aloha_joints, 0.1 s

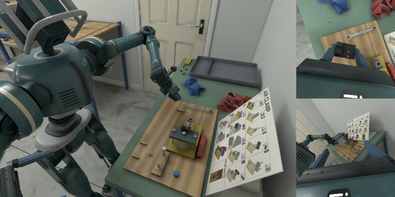R joints -21 30 59 134 -56 79 -24, 293 -302 1149, 57 82 -7, 77 -57 -30, 110. L joints 104 65 -119 126 -123 92 122, 412 359 970, 28 47 -84, 84 -54 -2, 58. Torso joints 429. Base. Camera 600 -424 1542, -33 73 -60, 92 39 -3
[1.814, 1.127, -2.070, 2.204, -2.148, 1.601, 2.126, 0.52, -0.362, 0.524, 1.023, 2.338, -0.971, 1.385, -0.427, 1.00, 0.429, 0.000, 0.000, 0.000]

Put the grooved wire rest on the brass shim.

[1.831, 1.109, -2.044, 2.216, -2.153, 1.543, 2.000, 0.43, -0.363, 0.523, 1.024, 2.338, -0.970, 1.386, -0.428, 1.00, 0.429, 0.000, 0.000, 0.000]
